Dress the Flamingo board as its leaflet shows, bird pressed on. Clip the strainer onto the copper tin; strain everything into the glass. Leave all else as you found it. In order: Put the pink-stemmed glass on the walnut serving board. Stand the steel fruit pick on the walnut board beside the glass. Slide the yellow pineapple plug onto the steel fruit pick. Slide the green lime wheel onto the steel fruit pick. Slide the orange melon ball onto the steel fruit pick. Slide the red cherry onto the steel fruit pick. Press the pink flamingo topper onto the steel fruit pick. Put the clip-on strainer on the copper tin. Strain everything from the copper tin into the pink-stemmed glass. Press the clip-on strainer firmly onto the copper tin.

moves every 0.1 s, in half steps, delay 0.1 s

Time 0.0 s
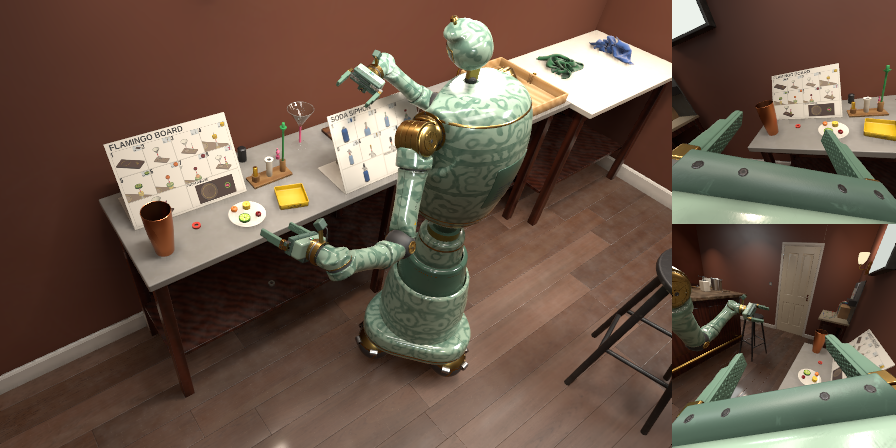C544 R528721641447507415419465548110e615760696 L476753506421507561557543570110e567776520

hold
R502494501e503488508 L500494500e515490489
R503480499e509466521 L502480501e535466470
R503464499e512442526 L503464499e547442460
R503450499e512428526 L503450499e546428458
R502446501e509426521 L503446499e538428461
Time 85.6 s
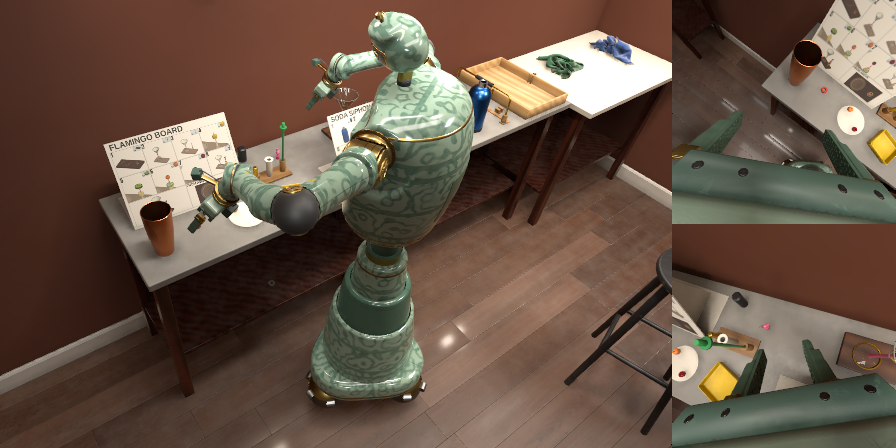C544 R492759682451585521540500592050e589702686 L427742503451583526547500588110e492668434

B505507498
hold
hold
hold
hold
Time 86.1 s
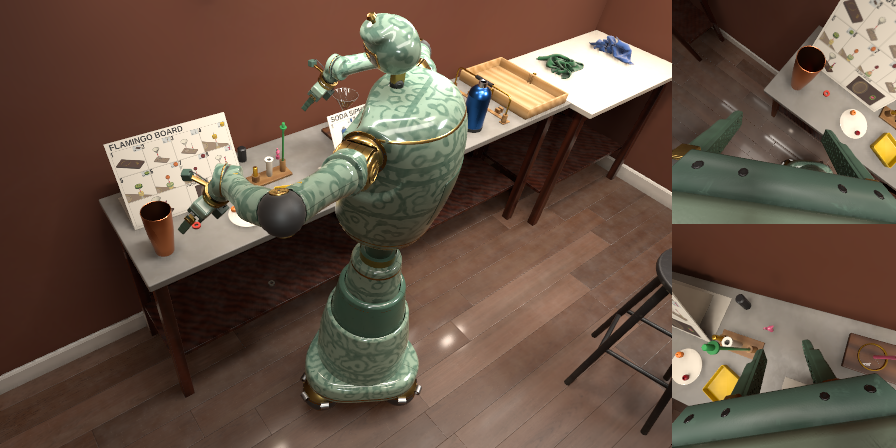C544 R490758680451585522541500591050e586702684 L423742502451583526548500588110e487668432

R492496488500500500484
R484490475500498500500
R469482452502496501500
R453480433503494503500
R440482415503492503500
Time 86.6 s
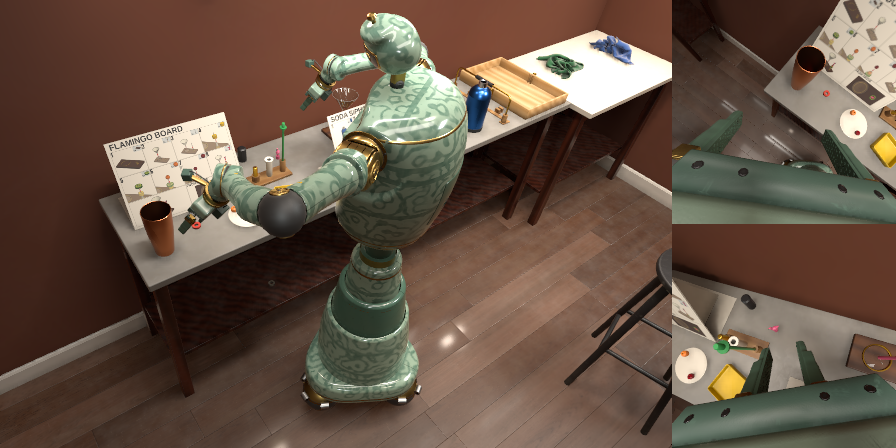C544 R486757675451585521540500592034e582704684 L423742502451583526548500588110e487668432

R435488407502492501500
R431498405502492501500
R430510407504492501500
R430520407503490503500
R432528408501490503500
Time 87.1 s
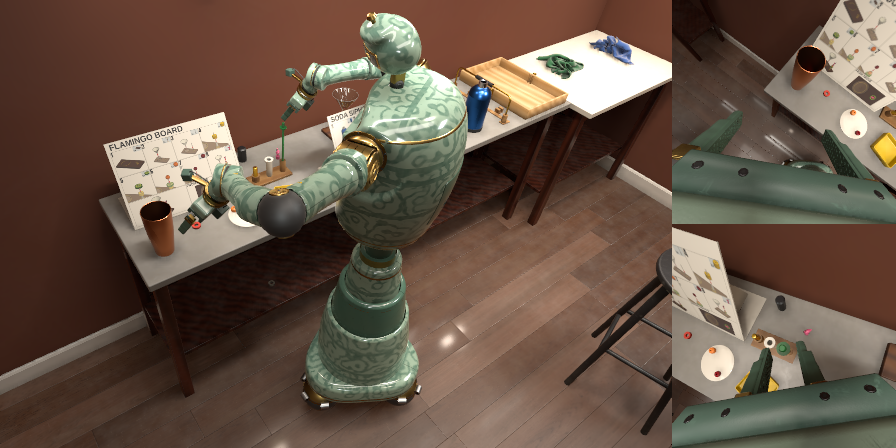C544 R469755653448583520533498594034e559716679 L423742502451583526548500588110e487668432

R433536411502490501500
R433540411500488500500
R437546412500486500500
R440552415500486500500
R444562417500486500500
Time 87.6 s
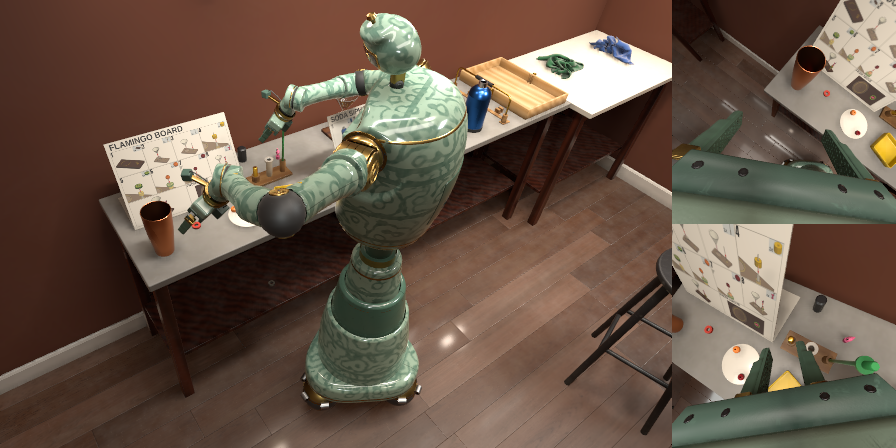C544 R451765629447583515524497597034e537726666 L423742502451583526548500588110e487668432

R449568419497486501500
R454574423497484501500
R457580426498484499500
R462586430498482499500
R468590432498482499500
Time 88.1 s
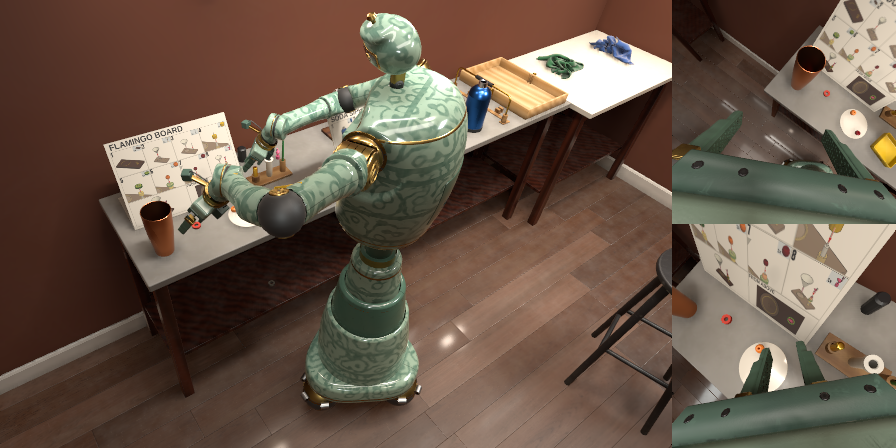C544 R438783609446584508511498599034e525733648 L423742502451583526548500588110e487668432

R475588441496484499500
R480578450496486499500
R489556468498490499500
R494534483499494502500
R498518493499496502500
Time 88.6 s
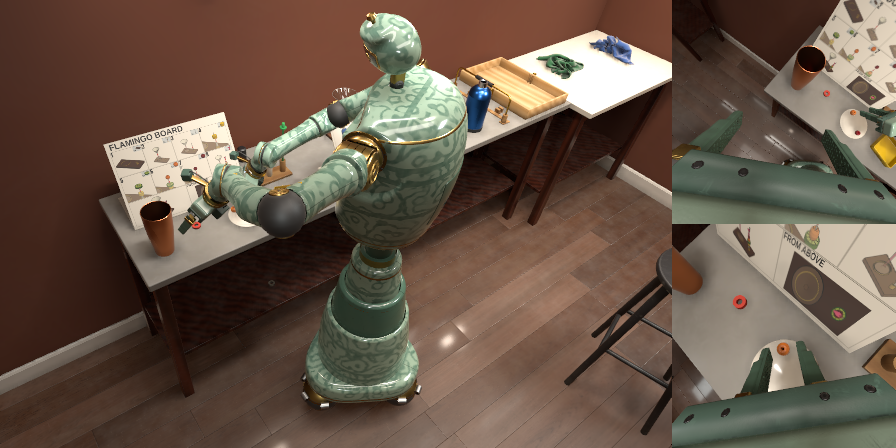C544 R431803594447585500498500600034e519737632 L423742502451583526548500588110e487668432

R499510497
R500504500
hold
hold
hold
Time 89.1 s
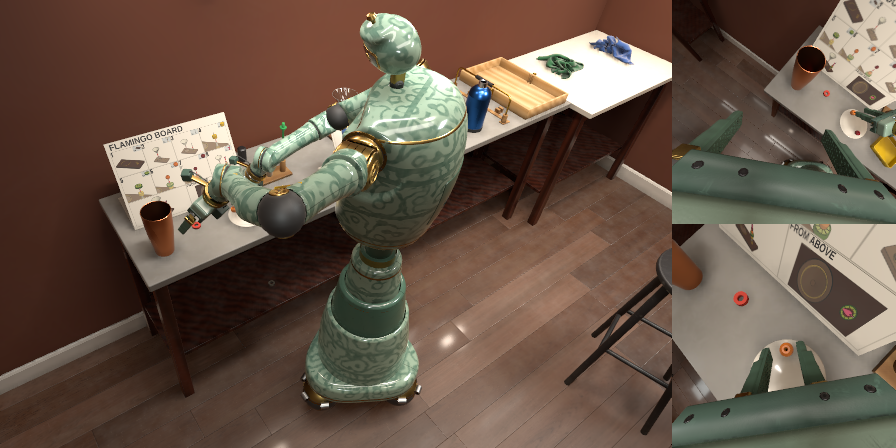C544 R431806593447585498497500600034e518738630 L423742502451583526548500588110e487668432

hold
hold
hold
R498498499
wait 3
R497510501
R492524499
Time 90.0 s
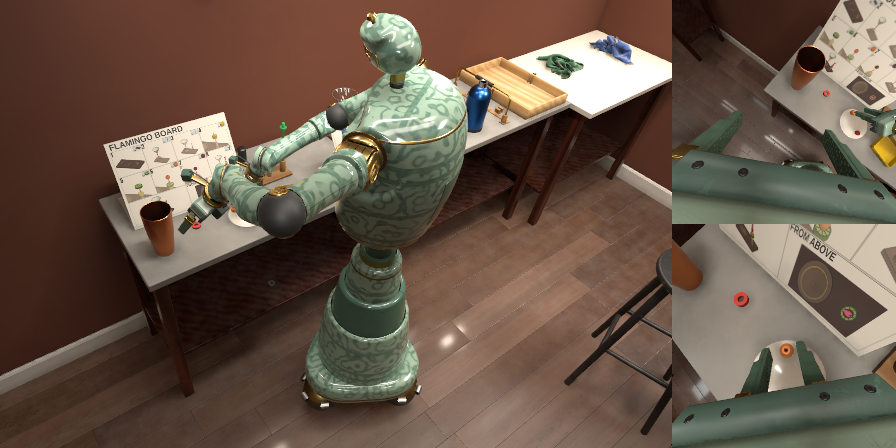C544 R430806593447585498497500600034e518738630 L423742502451583526548500588110e487668432

R490536498
R491542501
R496538500
R500528500
R502514501
